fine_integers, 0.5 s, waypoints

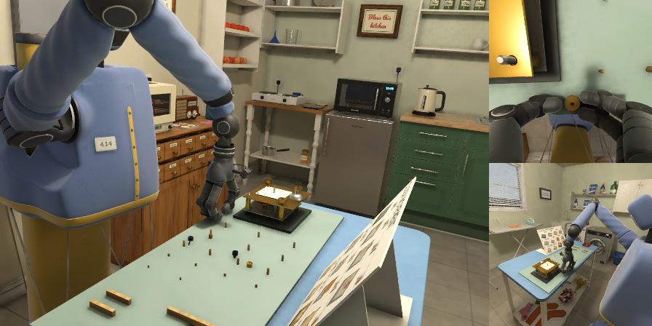R 505 77 17, 0 -1 -100, 4 -100 1, 25, tips 0 -25 158, 15 23 160, -15 23 160. Base. Camera 1141 -782 472, -53 81 -26, 82 57 8
50465,7737,1728,31343,554,-8,2547,0,-2473,15810,1517,2325,16015,-1517,2322,16032,0,0,0

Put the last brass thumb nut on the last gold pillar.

50465,7737,1128,31342,567,-103,1799,0,-2023,15910,1517,1875,16015,-1517,1870,16028,-5,5,0
